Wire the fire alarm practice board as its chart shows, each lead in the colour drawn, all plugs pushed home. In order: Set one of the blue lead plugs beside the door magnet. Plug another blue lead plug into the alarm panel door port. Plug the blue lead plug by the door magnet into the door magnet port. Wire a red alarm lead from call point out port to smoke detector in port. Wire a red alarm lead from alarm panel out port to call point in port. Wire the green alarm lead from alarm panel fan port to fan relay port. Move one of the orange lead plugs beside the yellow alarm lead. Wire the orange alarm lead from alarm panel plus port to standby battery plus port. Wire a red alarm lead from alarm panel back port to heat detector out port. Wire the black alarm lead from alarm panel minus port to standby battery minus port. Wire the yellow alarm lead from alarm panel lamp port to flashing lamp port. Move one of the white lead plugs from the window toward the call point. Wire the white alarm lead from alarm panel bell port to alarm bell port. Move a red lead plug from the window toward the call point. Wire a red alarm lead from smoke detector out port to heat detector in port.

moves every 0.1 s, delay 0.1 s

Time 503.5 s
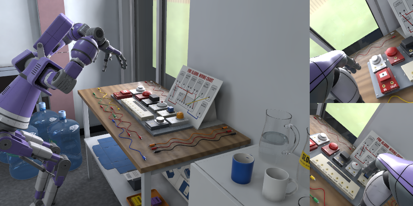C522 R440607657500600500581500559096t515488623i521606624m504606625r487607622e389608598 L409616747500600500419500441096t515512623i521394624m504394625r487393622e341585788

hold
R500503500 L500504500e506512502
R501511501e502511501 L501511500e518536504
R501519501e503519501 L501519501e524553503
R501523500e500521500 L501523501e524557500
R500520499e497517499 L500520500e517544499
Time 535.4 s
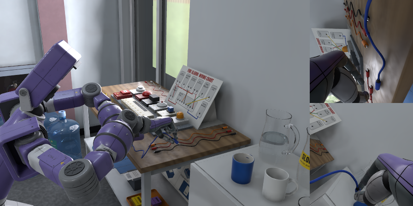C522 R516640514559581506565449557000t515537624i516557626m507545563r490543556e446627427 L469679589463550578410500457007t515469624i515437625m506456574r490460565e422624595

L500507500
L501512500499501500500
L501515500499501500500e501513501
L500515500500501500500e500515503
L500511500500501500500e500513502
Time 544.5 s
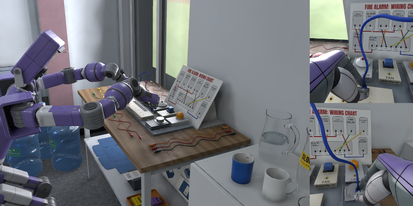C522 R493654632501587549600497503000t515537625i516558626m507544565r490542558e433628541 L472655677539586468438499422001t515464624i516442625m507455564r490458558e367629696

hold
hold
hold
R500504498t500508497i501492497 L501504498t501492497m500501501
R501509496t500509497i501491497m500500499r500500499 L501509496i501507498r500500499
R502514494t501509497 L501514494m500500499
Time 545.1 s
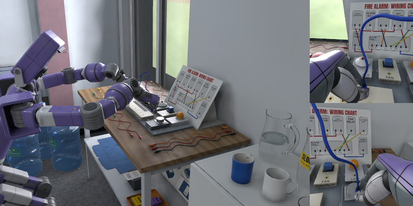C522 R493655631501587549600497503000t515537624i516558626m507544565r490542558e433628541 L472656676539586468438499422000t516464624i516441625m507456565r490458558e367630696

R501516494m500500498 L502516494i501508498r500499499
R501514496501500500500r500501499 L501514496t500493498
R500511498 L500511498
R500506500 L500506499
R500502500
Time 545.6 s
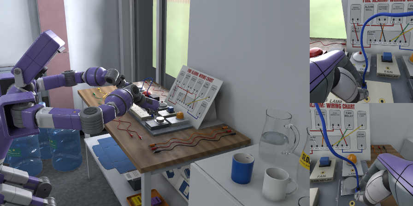C522 R494662629501587550600497503000t515537624i516558626m507545563r490543556e432632538 L473663674539586468438499422000t515464624i516442626m507455563r490457557e368633696

hold
hold
hold
R500503502 L500502500501500499500
R500505504501500501500 L501504500503500498500
R500508506 L502507500504500496500
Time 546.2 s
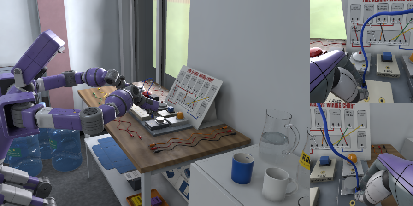C522 R494663630501586550600497503000t515537624i516558626m507545563r490543556e432632538 L473664674540586469438500422000t515464624i516442626m507455563r490457557e368634696

R500510507502500501500 L502509499505500496500
R500512507 L502512499503500497500t500492498i501509497r500500499
R500512505 L503513498502500498500
R500511503 L502511498
R500509501 L501509499e501502499
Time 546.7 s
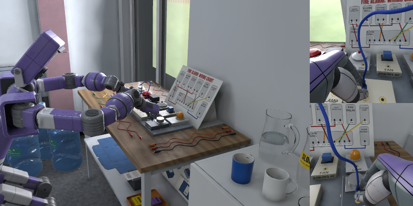C522 R494669633500585552600498503000t515537624i516558626m507545563r490543556e433635540 L474670674544586474438508422000t515464624i516442626m507455563r490457556e367638696

R500507500 L500506500
R500505500 L500505500
R500505500 L500505500
R500505500 L500505500t501491497i502509497
R500505500t501511497i502489497m500501499 L500505500
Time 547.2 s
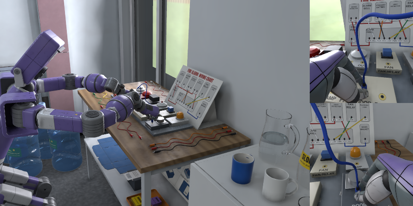C522 R494672633500585552600498503000t515537624i516558626m507545563r490543556e433637541 L475672673545585474438509422000t515464624i516442626m507455563r490457556e367639696

R500505500t501513496i502487496 L500505501t501489496i502511496
Rt501515495i502485495 Lt501487496i502513495
Rt501516494i503483494 Lt501485495i502515494
Rt501518493i503481493 L501504500t501483494i503517493
Rt502520492i504480492 Lt501482493i503519493
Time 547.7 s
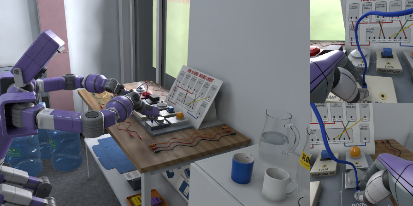C522 R494672633501585552600498503000t515538624i516558626m507545562r490543556e433637540 L474673674545585474438509422000t516463624i516442625m507455563r490457556e367639696

hold
Rr500500499 Li501519492
Ri499479491
hold
Rt504518493i493480490
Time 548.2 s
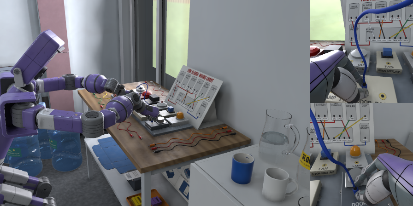C522 R493673633500585552600498503000t512542623i529552625m507545562r490543555e433637540 L475673674545585474438509422000t516463624i516442625m507455563r490457556e367639696

Rt506515494i492489494
hold
Ri499491496
hold
Rt505495503i496506503m499498512r500497511
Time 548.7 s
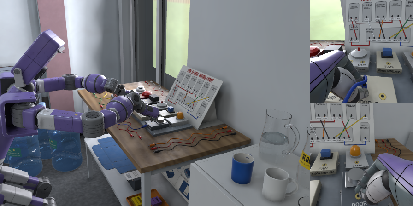C522 R494673633500585552600498503000t510546621i520547622m507545562r490543555e433637541 L475673674545585474438509422000t516463624i516443625m507455563r490457556e367639696

Rt505496504i497505503
Rt505498503i497503502
Rt506504499i500496499m500500501r500500501
Rt504505498i500495498m501500497r500500497
Rt504505499
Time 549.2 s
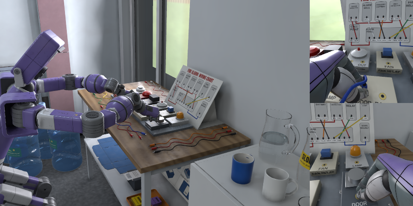C522 R494673633500585552600498503000t512541624i517551625m506543573r490540565e433637541 L475673674545585474438509422000t516463624i516443625m507455563r490457556e367639696

Rt504505499i501496499m500500497r500500497
Rm500500497r500501498 Lt501481493i504520492
R500502499501500500500i501496499r500501498 L500505500t502478491i505523490
R500504499502500500500t503504499 L499507500499500499500m500499499
Li502523489
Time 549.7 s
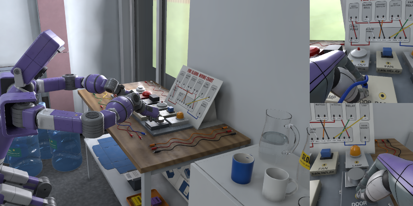C522 R494673633500585553600498503000t512541624i517551626m507543569r490541561e433638540 L475673674545585474438509422000t516463624i516443625m507455563r490457556e367639696

hold
Ri501497499
Rt503503498 L500500500500500500500
Ri501498499m500500501r500500501
Rt502502499i499502500m500500502r500499502 L501501500
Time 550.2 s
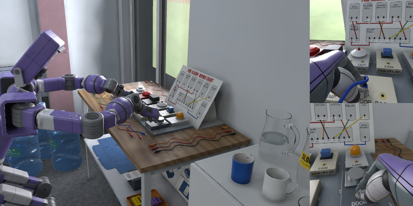C522 R494674633500584554600498503000t512540624i518549625m507543569r490541561e432638540 L474673674546584473438509422000t517463624i516443625m507455562r490457556e367640696

Rt502504499i499501500m500500503r500499503
Ri500501500
hold
hold
Ri500502500
Rt502504499
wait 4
Rt502503499
hold
hold
Rt502504499
Ri500502500
Rr500500499
Rm500500499
hold
Ri500503500
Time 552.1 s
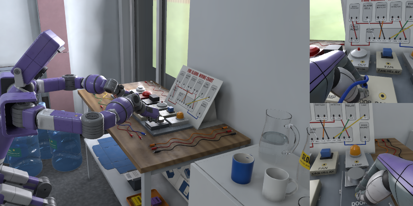C522 R494674633500584554600498503000t512539624i518549625m507543571r490540563e432638540 L474673674546584473438509422000t517463624i516443625m507455562r490457556e367640696

hold
hold
hold
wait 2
Rt502503498
hold
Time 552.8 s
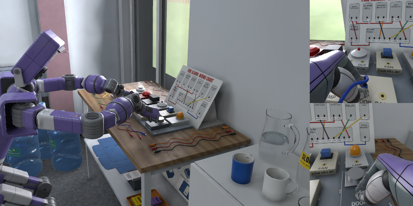C522 R494674633500584554600498503000t512539624i518549625m507543571r490540563e432638540 L474673674546584473438509422000t517463624i516443625m507455562r490457556e367640696

Ri501502500
Rt502504499m500500499r500501499 L500502500
Ri500502500m500500498r500501498 L500504501499500499500
Ri500502500 L499507501498500498500
Ri500502500 L499509501
Ri500502500 L500512500
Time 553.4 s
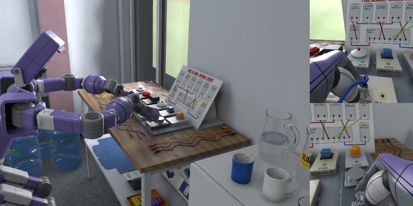C522 R494674633500584554600498503000t512539623i519549625m507543569r490541561e432638540 L474673674548583472438509422000t517463624i516443625m507455562r490457556e366641697

Ri500502500 L501514499
Ri500502500 L501515499
Ri500502500
L501509499
Rt501504499 L501505499
